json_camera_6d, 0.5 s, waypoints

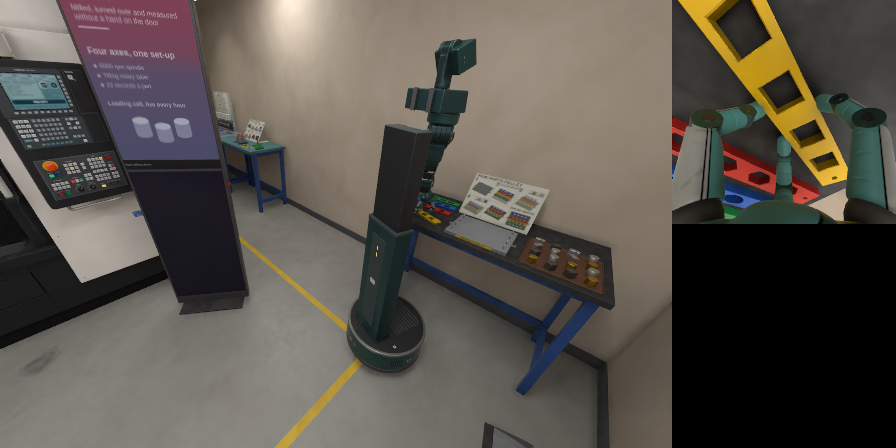R 618 -87 1718, -4 86 50, -83 -31 46, 59, tips 0 -33 151, 42 24 152, -28 16 150. Base. Camera 775, 4 -86 -50
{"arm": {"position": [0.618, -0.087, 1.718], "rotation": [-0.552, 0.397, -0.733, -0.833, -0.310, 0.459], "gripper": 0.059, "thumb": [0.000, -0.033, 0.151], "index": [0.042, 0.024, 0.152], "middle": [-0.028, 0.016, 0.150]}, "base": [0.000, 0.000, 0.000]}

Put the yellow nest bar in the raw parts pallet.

{"arm": {"position": [0.634, -0.115, 1.685], "rotation": [-0.537, 0.405, -0.740, -0.842, -0.303, 0.446], "gripper": 0.037, "thumb": [0.000, -0.014, 0.144], "index": [0.005, 0.003, 0.138], "middle": [-0.004, 0.002, 0.139]}, "base": [0.000, 0.000, 0.000]}
